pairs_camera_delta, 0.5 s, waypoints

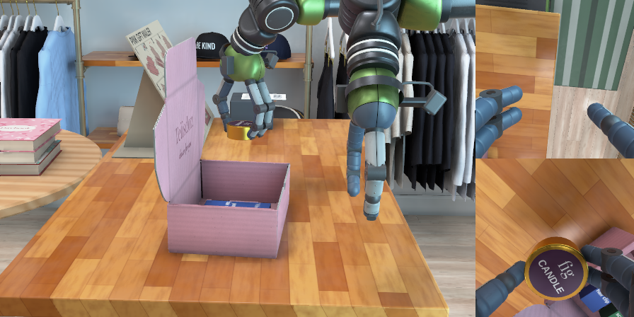R 8 -58 1315, 0 96 28, 73 19 -65, 49, tips 0 -33 145, 12 33 147, -12 33 146. L 156 44 867, -1 96 27, -5 27 -96, 64, tips 0 41 145, 12 -40 147, -12 -40 146. Base. Camera 422, 0 -96 -27

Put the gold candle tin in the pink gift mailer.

R: position x=-3 y=+42 z=-95 rotation rx=-0.5 ry=-18.4 rz=-5.5 grip=-15 thumb thumb_x=+0 thumb_y=+10 thumb_z=-2 index index_x=+0 index_y=-8 index_z=-1 middle middle_x=+0 middle_y=-8 middle_z=-1 | L: position x=+0 y=+0 z=+0 rotation rx=+0.0 ry=+0.0 rz=+0.1 grip=+1 thumb thumb_x=+0 thumb_y=-1 thumb_z=+0 index index_x=+0 index_y=+0 index_z=+0 middle middle_x=+0 middle_y=+0 middle_z=+0 | base forward=+0 left=+0 turn_left=+0.0
